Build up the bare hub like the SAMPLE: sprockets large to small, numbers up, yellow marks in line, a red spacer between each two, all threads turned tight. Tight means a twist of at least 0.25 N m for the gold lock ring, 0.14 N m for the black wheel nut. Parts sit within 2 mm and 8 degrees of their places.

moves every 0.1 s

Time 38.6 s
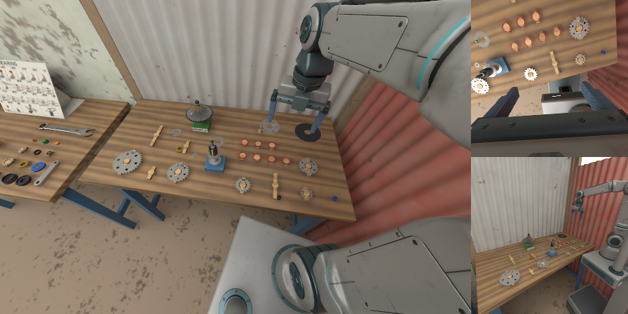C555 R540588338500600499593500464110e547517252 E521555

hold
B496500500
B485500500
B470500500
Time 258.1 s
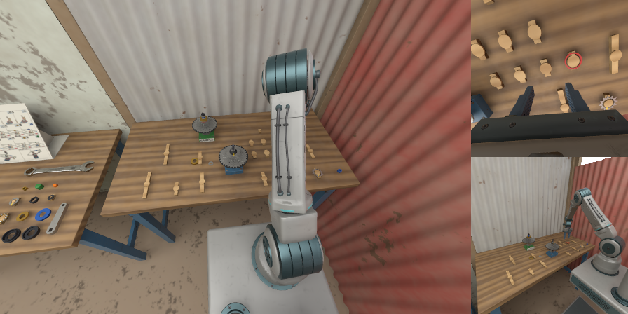C552 R565660394500600496600500495054e529547337 E493552

R538526512503489500500
R530525509502490500500e520519516
R520524507502492499500
R510521504502495499500
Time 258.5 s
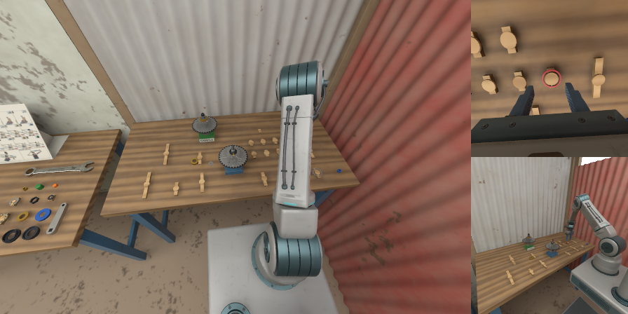C552 R577671398500600499599500510054e538555344 E493552

R504516502501497500500
R501509500
hold
hold
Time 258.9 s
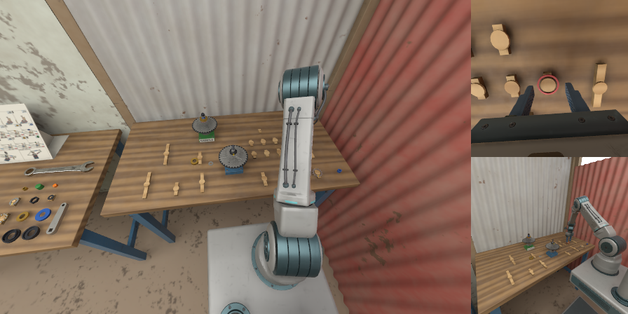C552 R578675398500600500599500513054e540558346 E493552

hold
hold
hold
R499505500
R498510501
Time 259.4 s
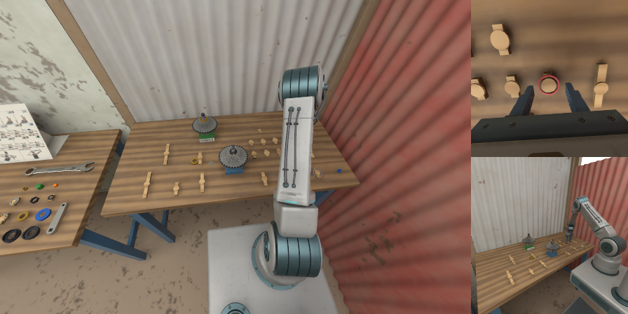C552 R578676398500600500599500513054e540558346 E493552

R498512501
R499509500
R500505499
hold
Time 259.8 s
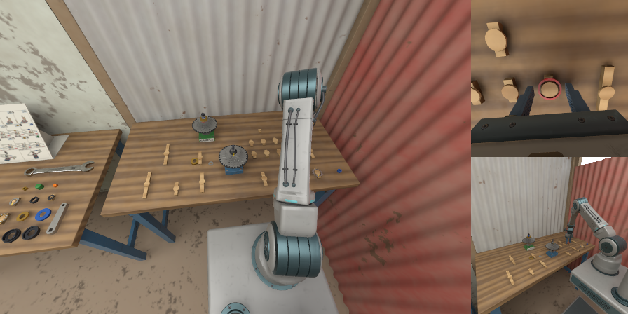C552 R578680398500600500599500513054e541560348 E493552

hold
hold
R500500500500500500475
hold
hold
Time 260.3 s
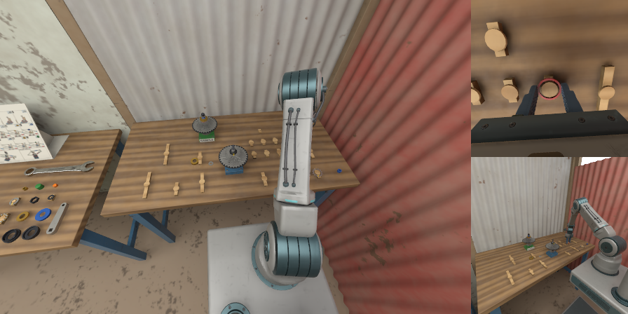C552 R578680398500600500599500513040e541560348 E493552

hold
R500493500
R500480500
R496466499501501499500
R489456497
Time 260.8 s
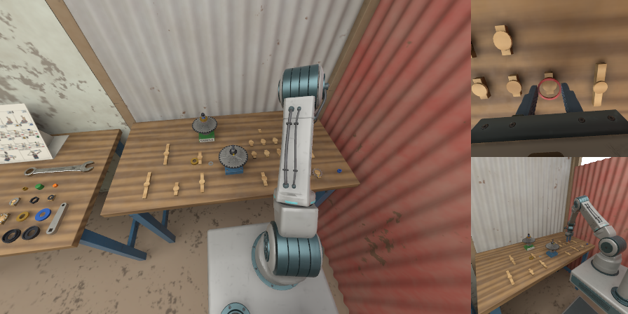C552 R577672398500600501599500512040e539555344 E493552

R481452494500500499500
R473454491499500499500
R467459489499500498500
R461465488
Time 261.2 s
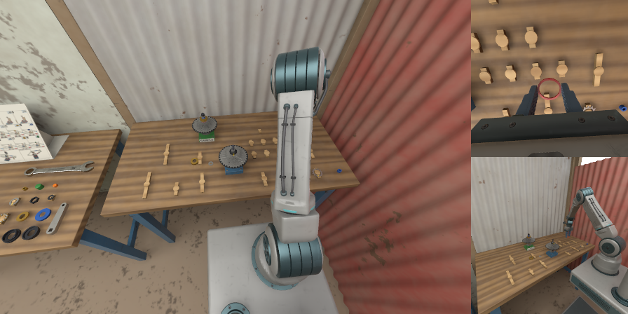C552 R567654395502600501599498512040e530543334 E493552

R457470486500500499500
R455473485500500499500e474480470
R453477484500500499500
R451481484500500499500
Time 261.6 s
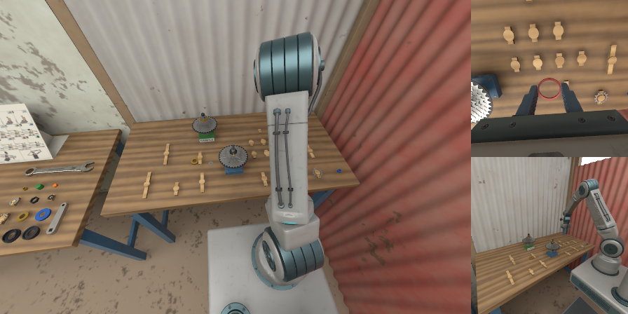C552 R549642389504600501599496512040e520534321 E493552

R450484484500500499500
R450486484500500499500
R449488483
R448491483499500499500
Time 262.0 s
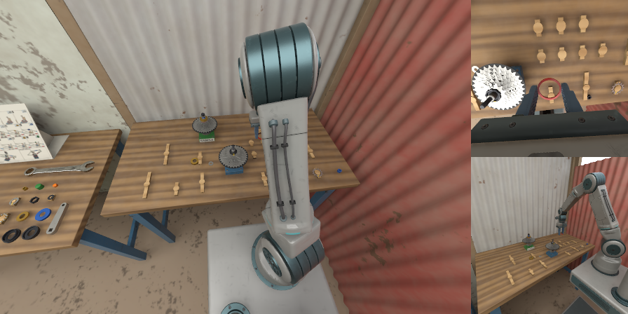C552 R528636382506600501599494512040e514529310 E493552

R448494483500500499500
R448497483500500498500
R450502484
R454509485
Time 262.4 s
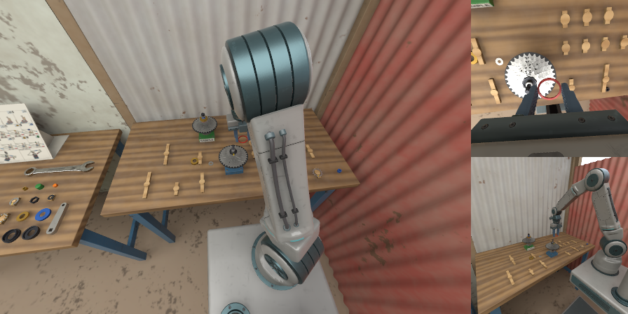C552 R506635376508600501599492512040e508527303 E493552

R467519489500500500500
R484527495e482509507
R496528499500500500500e485510511
R500523500
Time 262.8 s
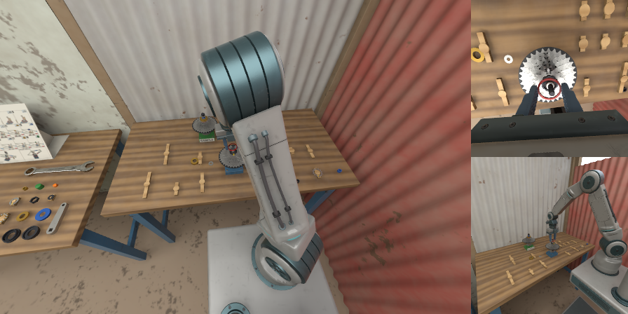C552 R498644373509600501599491512040e501531305 E493552

R500514500
R501506500
hold
R501500500
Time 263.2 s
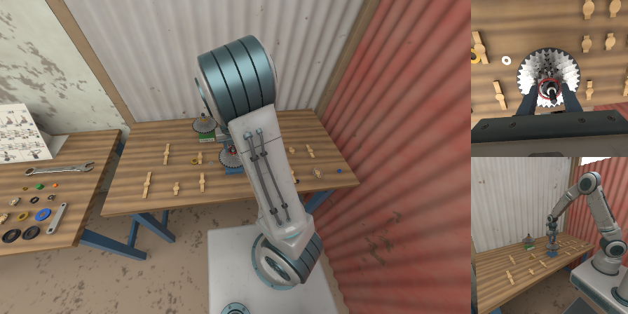C552 R498648373509600501599491512040e500532307 E493552

hold
R501501499500500499500
R501503498500499497500
R502503499500499497500
R503502500500500498500
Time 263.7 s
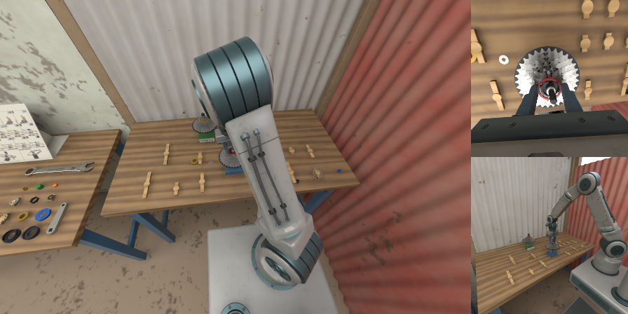C552 R498649372512599501599488513040e499532307 E493552

R504501500500500500500
R503501500500500503500
R502501500500500505500
R502502500499500506500
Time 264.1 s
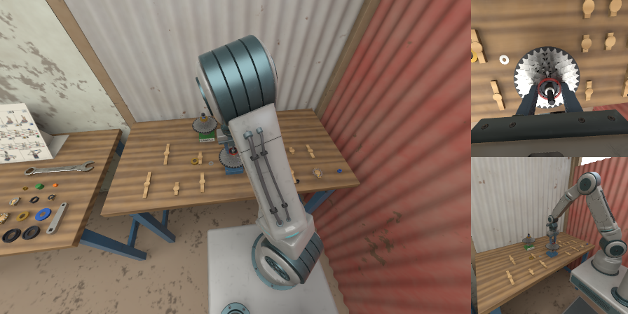C552 R499650372508600501599492513040e501532307 E493552

R501502500499500506500
R501502500499500505500
R500502500499500503500
R500502500
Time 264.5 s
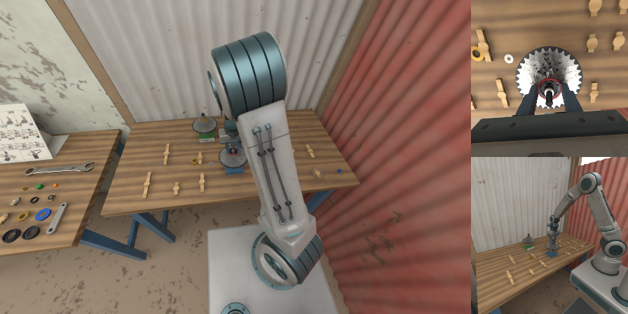C552 R498650372500600500599500513040e504531309 E493552

R500502500
hold
hold
R500501500500500500513
hold
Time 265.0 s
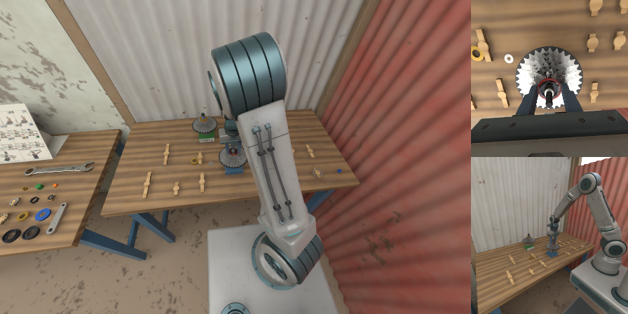C552 R498650372500600500599500513051e504532309 E493552

hold
hold
R500494500
R500481500
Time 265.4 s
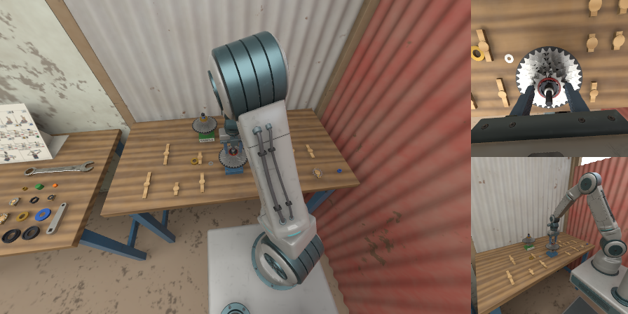C552 R499649372500600500599500513053e504531309 E493552

R505473492500501500500
R513475478500502500500
R526486470500503500511
R539496471500503500500
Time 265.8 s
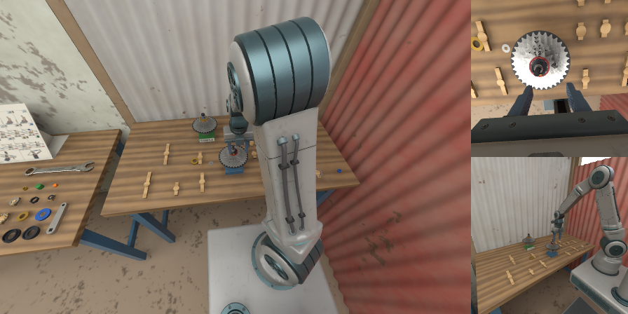C552 R506641364500600500600500510064e511525299 E493552

R549503477500503500500
R552507482500503500500
R553509485500503500500
R554511488500503500500
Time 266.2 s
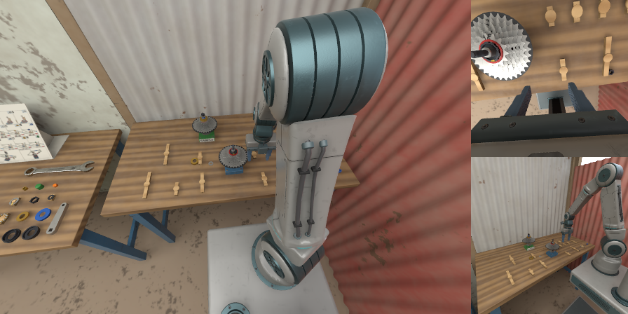C552 R527644356499600500600501506064e521522295 E493552

R555512490500503499500
R555513492499503499500
R554513493500503499500
R554514495500503500500e510507522
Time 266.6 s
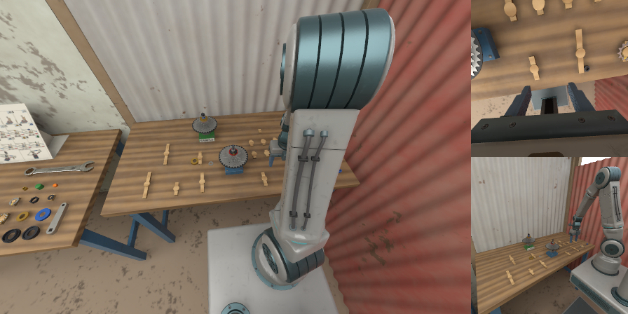C552 R549649352500600500600500501064e526523299 E493552

R554515496500503500500
R554517499500503500500
R554518500500503499500
R553518501500503499500
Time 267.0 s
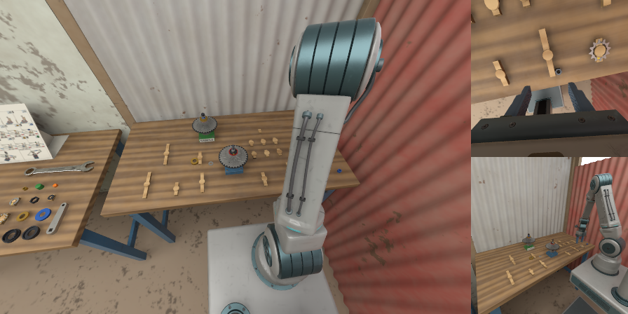C552 R571656352500600500600500497064e533528311 E493552

R552519503500503500500
R551520506500503500500
R549522509500503500500
R544523513500503500500
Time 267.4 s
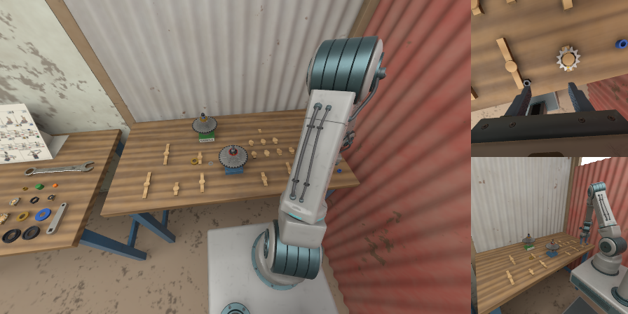C552 R592665354499600500600501492064e546536323 E493552

R537523516500503499500
R527521518500502499500e517524524
R516519516501502500500e511520519
R507516511e507515513
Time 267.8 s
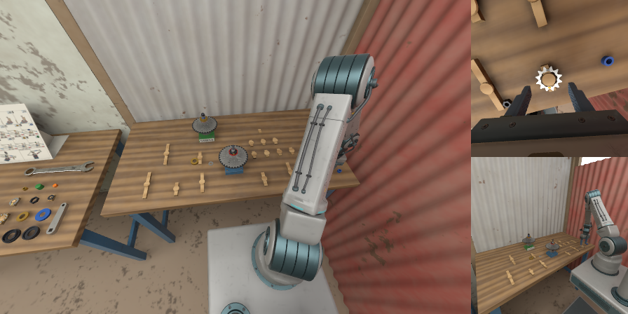C552 R602673361499600500599501489064e554546333 E493552

R503511505e504509507
R500504502e502503502
hold
hold
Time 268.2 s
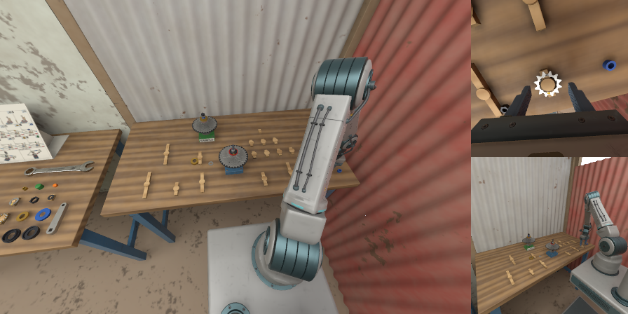C552 R603675362499600500599501489064e555548335 E493552

R500500500
R499503501
R498508501499500499500
R498511501
R499511501
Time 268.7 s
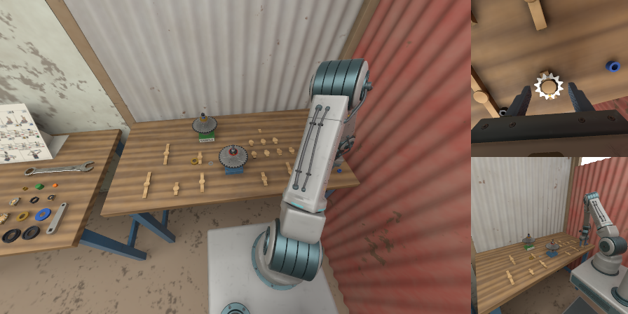C552 R602678362500600499599500489064e555550337 E493552

R500507501
R500503500
hold
hold
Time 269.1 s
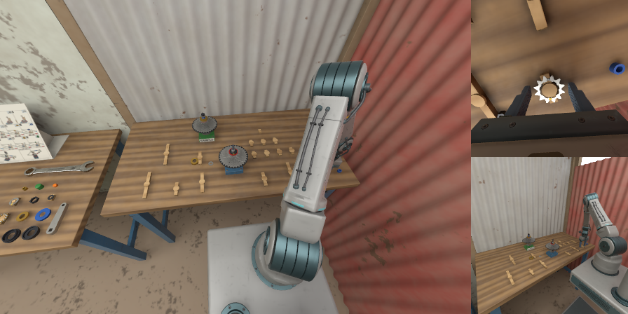C552 R602680362500600499599500489064e556551337 E493552

R500500500
R500500500500500500474
hold
hold
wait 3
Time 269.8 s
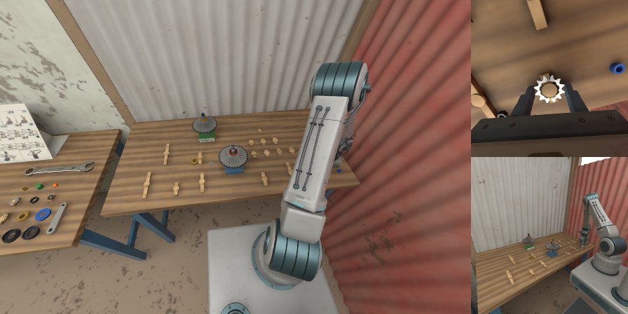C552 R602680362500600499599500489051e556551337 E493552

hold
hold
R500493500
R499480500501500500500
R496466500501499500500
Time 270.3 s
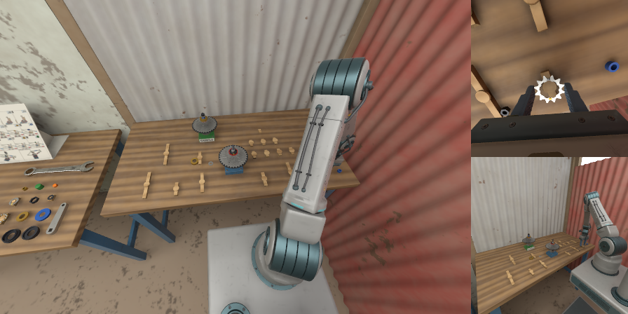C552 R602675362500600500599500489051e555549335 E493552

R491455500500498499500
R483451501500497499500
R475452502500497499500
R468456503499497499500
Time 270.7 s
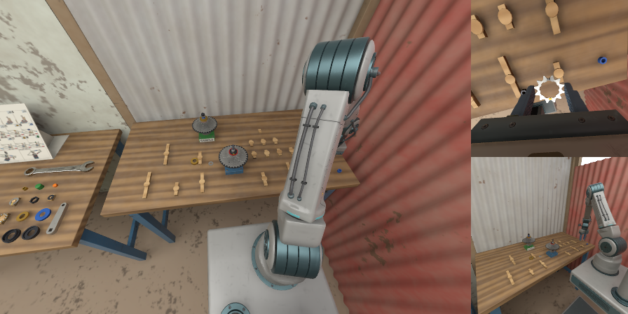C552 R594655363502600501600498493051e545537325 E493552

R462462504499497499500
R457467505500497499500
R453471504500497500500
R451475504500497500500
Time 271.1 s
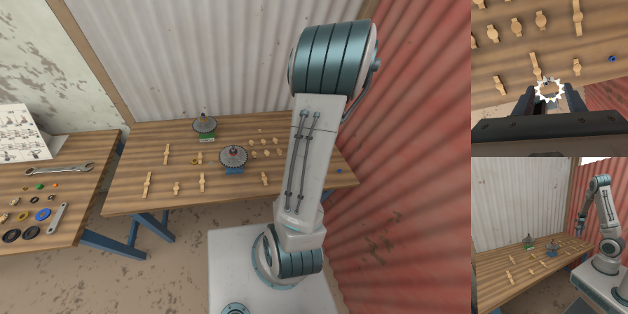C552 R576642365503600501600497498051e533528313 E493552

R449479505499497499500
R448482505500497499500e480491477
R447484505
R446487505500498500500
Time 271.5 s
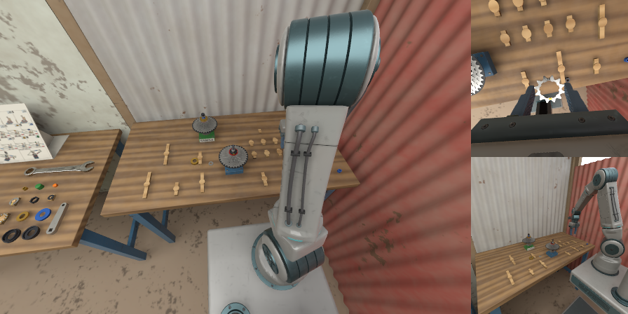C552 R554634367504600501600496501051e525524302 E493552

R446490505500497499500
R446492505500496499500
R445494505500497500500
R445497505500497500500
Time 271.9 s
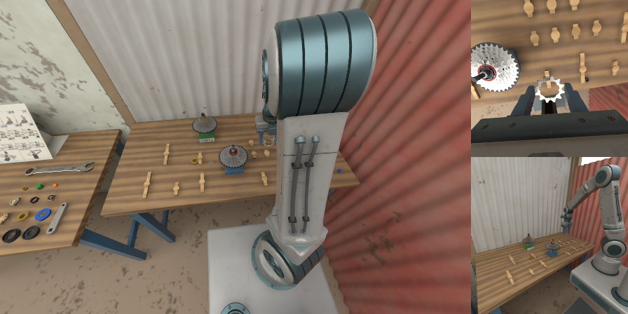C552 R532631369506600501600494505051e520523297 E493552

R445499506500497500500
R445502505500497500500
R445505505500497500500
R448511504500497499500
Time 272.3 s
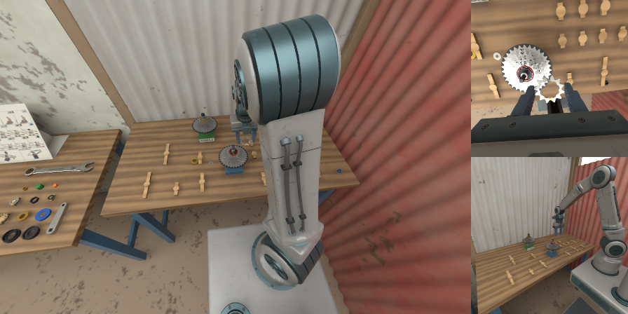C552 R509633371507600501599493510051e513525298 E493552

R454518504500497499500
R467525503
R485530502
R497529500e486510513
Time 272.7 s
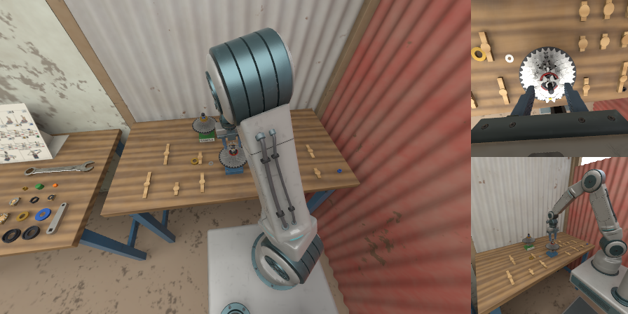C552 R498643372508600501599492512051e504529304 E493552

R501523500
R500514500
R501506500
hold
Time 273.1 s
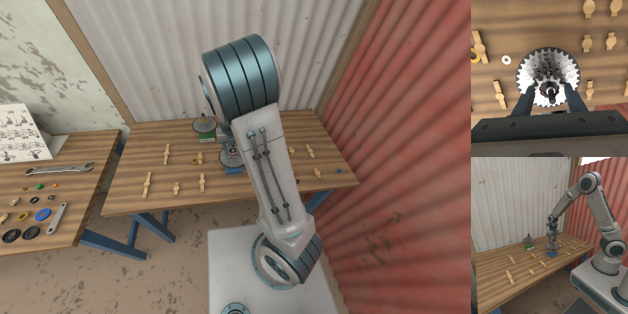C552 R498649373507600501599492512051e501532307 E493552

hold
R500500500
R499501499
R499502498500499499500
R499503498
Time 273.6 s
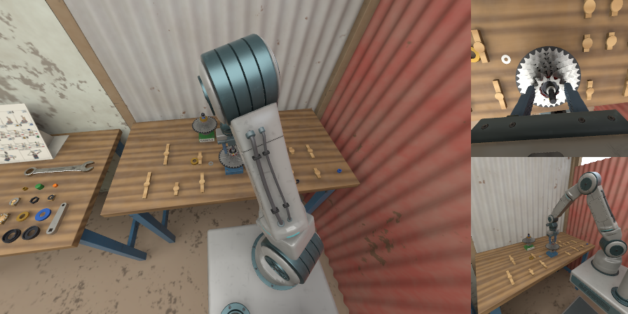C552 R498649372508600501599492513051e501532307 E493552

hold
R501501500
R503501501
R504501501
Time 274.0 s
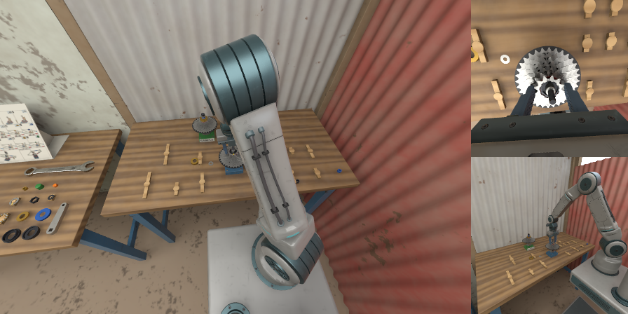C552 R498650372508600501599492513051e501532307 E493552

R503501502
hold
R502501503499500500500
R502501503499500502500
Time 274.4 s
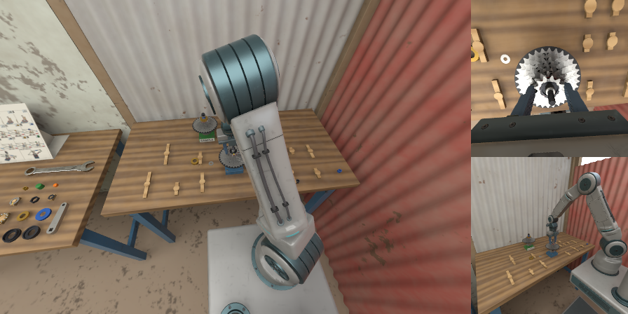C552 R499650373507600500599493513051e501532308 E493552

R502501503500500503500
R501501502500500504500
R500501502500500505500
R500501501500500504500
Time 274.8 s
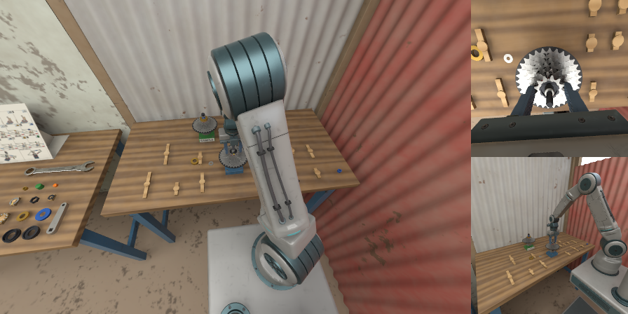C552 R498650373501600499599500513051e504532309 E493552

R500501500
R500501500
R500501500
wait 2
R500501500500500500512
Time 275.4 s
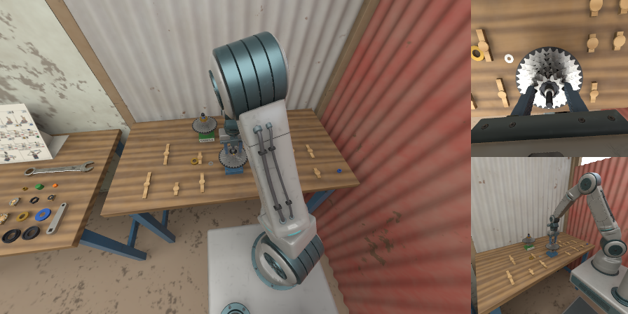C552 R498650372500600499599500513051e504532309 E493552

hold
hold
hold
R500493500
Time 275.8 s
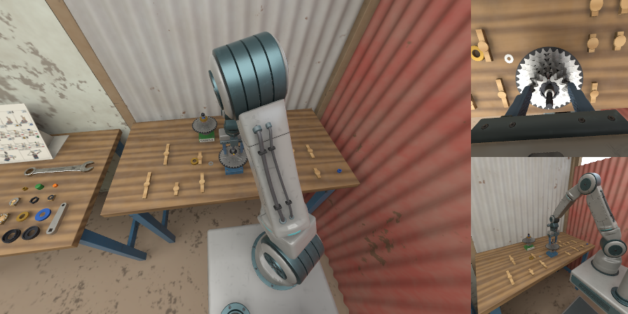C552 R498651372500600499599500513063e504532310 E493552

R500481500
R496475505500497501500
R488478514500491501500
R480487521500485500491
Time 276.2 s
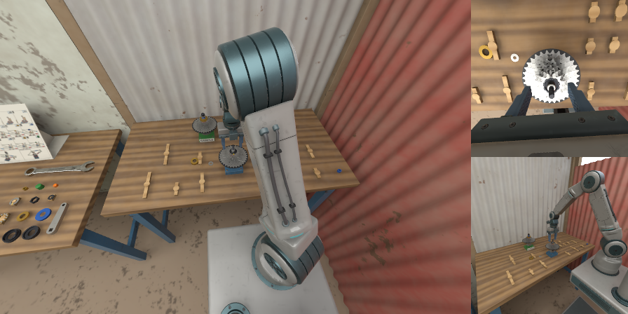C552 R496642375499600500598501518063e506530307 E493552

R474495523500482499500
R470500521500482500500
R468504518501482500500
R467507516501482500500
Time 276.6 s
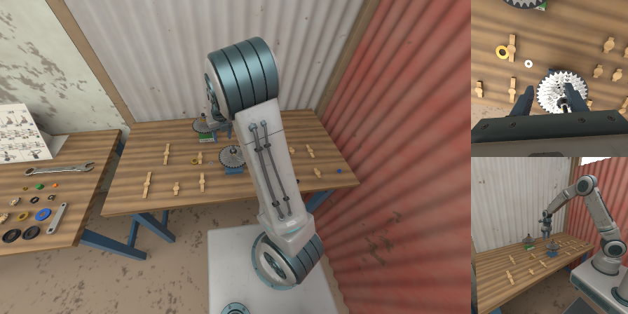C552 R485642384500600500590500543054e501535313 E493552

R467509513500482500500
R467512512500482501500
R467514510500482501500
R467515508501482501500e483518511
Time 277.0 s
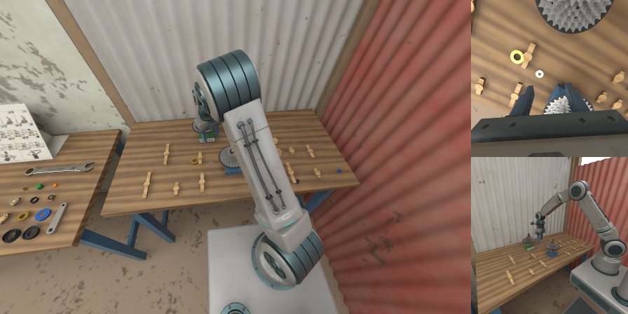C552 R471646389500600500576500565054e496541319 E493552

R467516506501482500500e483518510
R467518504500482500500e484518511
R469519503500482500500
R471522500500482501500
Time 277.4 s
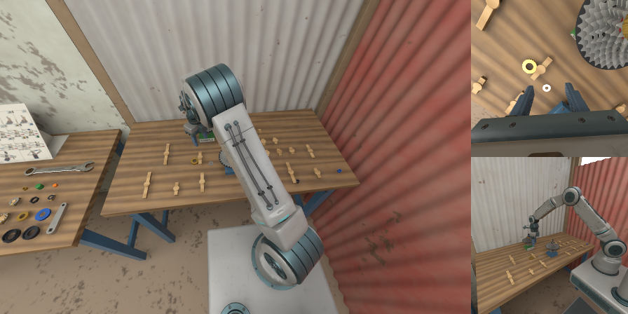C552 R458654391500600500557500582054e489549324 E493552

R472524497501482501500
R476526493501482500500
R480527488501481500500
R488527484500482500500
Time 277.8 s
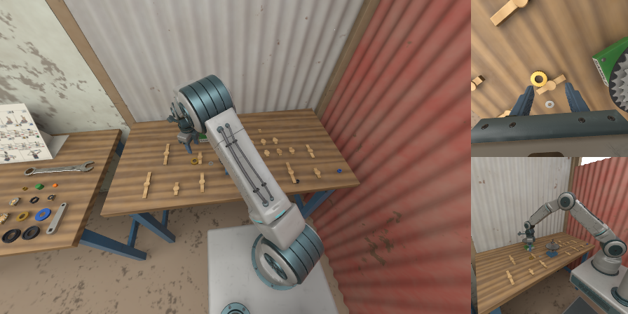C552 R447664389500600500533500594054e484555327 E493552

R496525482500484501500
R502521484500488501500
R503517489500492500500
R502511495
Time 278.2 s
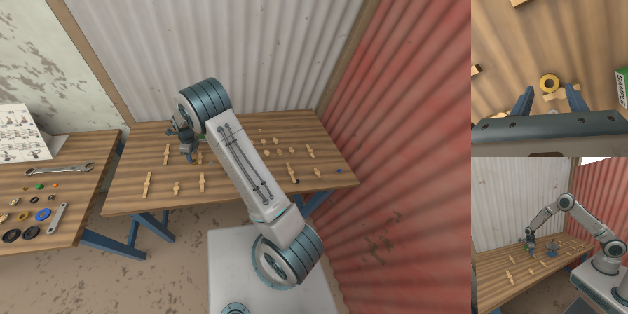C552 R447673383500600500515500599054e484557328 E493552

R501505498500499500500
hold
R500499500
hold
